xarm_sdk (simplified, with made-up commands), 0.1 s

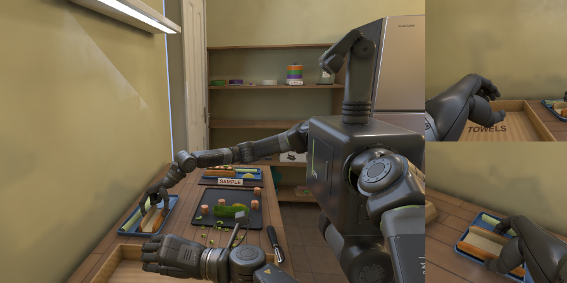R 604 -159 902, 2 44 -90, 100 -5 0, 56, tips 15 10 124, 24 81 125, 6 81 126, -10 42 58, -21 41 52. L 488 182 1002, 58 -58 -57, -79 -22 -58, 29, tips 15 -25 125, 21 -69 126, 4 -69 125, -12 -70 121, -27 -72 109. Base. Camera 334 699 1404, 6 -96 -26, -100 -5 -2
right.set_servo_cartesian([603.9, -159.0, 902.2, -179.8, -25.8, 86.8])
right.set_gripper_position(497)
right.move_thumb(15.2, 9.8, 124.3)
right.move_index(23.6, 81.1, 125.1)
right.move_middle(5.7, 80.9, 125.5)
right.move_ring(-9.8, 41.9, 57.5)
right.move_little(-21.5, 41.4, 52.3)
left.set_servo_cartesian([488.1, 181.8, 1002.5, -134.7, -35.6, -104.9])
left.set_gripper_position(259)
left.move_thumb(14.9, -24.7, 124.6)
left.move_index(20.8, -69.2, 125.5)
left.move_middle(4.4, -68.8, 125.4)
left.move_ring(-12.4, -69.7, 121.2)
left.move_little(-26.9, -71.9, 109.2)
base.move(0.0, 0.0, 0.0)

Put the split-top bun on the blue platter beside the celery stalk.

right.set_servo_cartesian([603.8, -158.9, 902.4, -179.8, -25.9, 86.8])
right.set_gripper_position(366)
right.move_thumb(15.5, 14.9, 124.2)
right.move_index(23.6, 79.1, 125.1)
right.move_middle(6.3, 77.9, 125.2)
right.move_ring(-9.9, 41.4, 58.0)
right.move_little(-21.1, 41.4, 52.3)
left.set_servo_cartesian([488.3, 182.0, 1002.4, -134.7, -35.5, -104.9])
left.set_gripper_position(261)
left.move_thumb(14.8, -24.8, 124.6)
left.move_middle(4.4, -68.5, 125.4)
left.move_ring(-12.4, -68.8, 121.2)
left.move_little(-27.0, -72.0, 109.2)
